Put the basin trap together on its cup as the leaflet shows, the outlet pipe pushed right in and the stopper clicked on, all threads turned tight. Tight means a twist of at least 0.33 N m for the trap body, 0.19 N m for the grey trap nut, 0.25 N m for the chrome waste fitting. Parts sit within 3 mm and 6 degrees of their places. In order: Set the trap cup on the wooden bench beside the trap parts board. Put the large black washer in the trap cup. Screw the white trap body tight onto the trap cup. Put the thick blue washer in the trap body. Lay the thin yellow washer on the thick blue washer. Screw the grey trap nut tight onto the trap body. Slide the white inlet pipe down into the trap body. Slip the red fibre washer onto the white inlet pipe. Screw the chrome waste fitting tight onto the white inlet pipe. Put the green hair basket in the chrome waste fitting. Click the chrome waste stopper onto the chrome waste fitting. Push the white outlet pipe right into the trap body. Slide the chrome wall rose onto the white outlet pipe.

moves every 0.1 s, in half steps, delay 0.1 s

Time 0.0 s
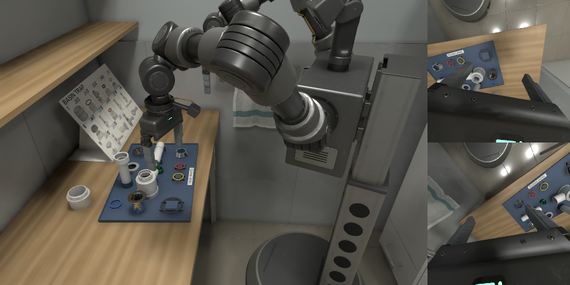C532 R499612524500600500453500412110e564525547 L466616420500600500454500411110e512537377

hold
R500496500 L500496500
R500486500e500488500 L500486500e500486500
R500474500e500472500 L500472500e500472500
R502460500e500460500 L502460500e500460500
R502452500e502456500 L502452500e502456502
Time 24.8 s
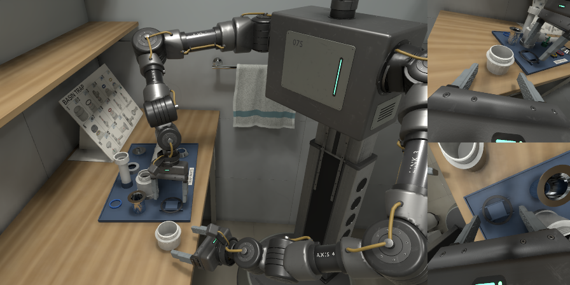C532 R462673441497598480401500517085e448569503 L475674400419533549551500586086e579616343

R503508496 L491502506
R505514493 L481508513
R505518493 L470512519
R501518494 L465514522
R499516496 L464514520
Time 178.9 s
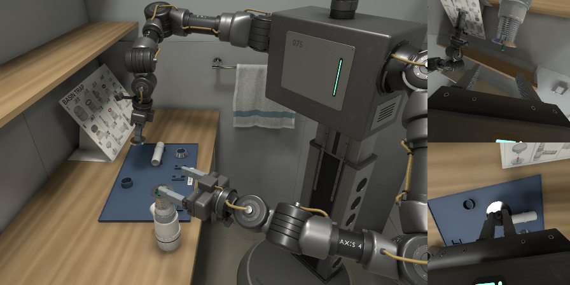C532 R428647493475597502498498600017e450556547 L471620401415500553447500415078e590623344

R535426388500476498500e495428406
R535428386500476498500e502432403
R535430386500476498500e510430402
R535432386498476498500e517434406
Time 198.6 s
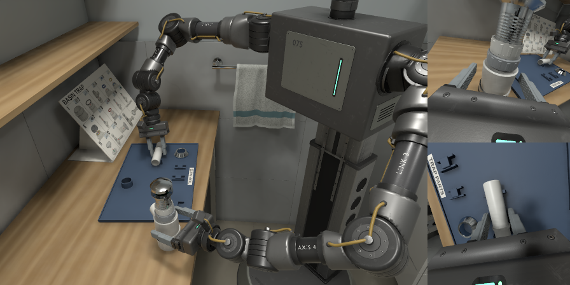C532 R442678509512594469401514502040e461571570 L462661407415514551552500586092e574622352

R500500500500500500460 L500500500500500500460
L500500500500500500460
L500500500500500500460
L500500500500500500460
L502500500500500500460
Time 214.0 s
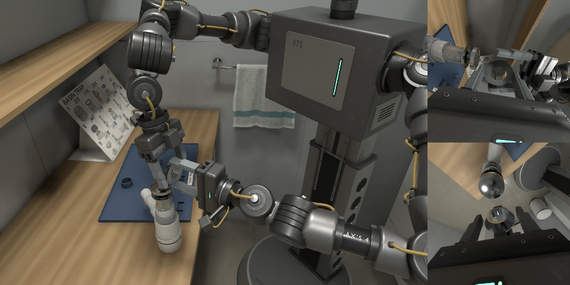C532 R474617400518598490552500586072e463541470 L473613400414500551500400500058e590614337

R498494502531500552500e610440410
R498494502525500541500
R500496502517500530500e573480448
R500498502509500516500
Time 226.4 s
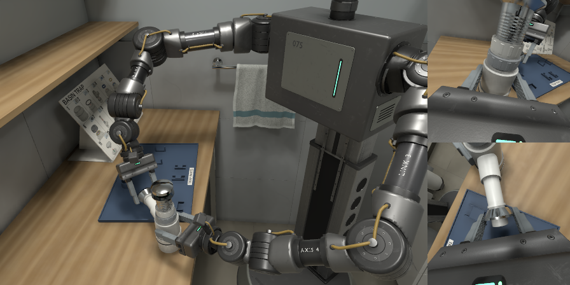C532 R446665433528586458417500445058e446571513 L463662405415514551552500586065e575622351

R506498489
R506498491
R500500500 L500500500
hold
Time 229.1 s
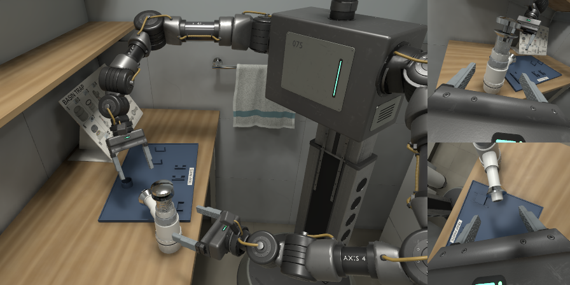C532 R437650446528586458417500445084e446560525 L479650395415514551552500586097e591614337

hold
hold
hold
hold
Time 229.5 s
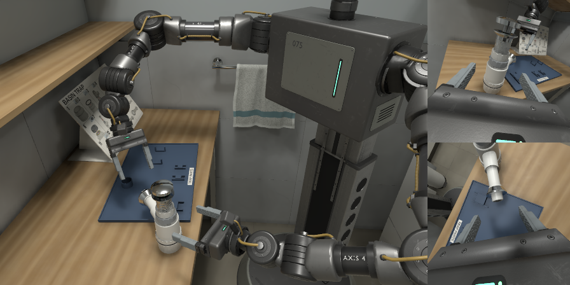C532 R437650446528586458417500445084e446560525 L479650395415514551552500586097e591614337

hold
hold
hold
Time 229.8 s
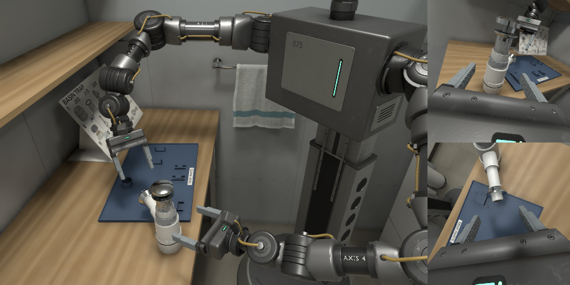C532 R437650446528586458417500445084e446560525 L479650395415514551552500586097e591614337

hold
hold
hold
hold
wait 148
done
